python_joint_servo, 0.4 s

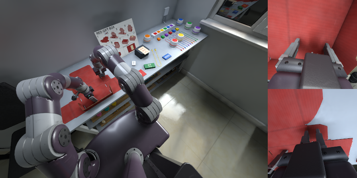R joints -4 51 13 67 2 42 4, 592 -150 35, 11 3 -99, -3 -100 -3, 26. L joints -21 38 23 85 10 32 -79, 464 11 16, 0 -10 -100, -100 3 0, 85. Torso joints 630. Base. Camera -7 -42 710, 39 -32 -86, -63 -78 0
right.servo_j([-0.061, 0.895, 0.225, 1.176, 0.036, 0.729, 0.067])
right.gripper.move(0.026)
left.servo_j([-0.368, 0.662, 0.410, 1.480, 0.174, 0.563, -1.378])
left.gripper.move(0.085)
torso.move(0.630)
base.move(0.000, 0.000, 0.000)

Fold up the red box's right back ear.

right.servo_j([0.019, 0.854, 0.280, 1.257, 0.101, 0.662, -0.061])
right.gripper.move(0.064)
left.servo_j([-0.365, 0.678, 0.416, 1.472, 0.189, 0.552, -1.394])
left.gripper.move(0.086)
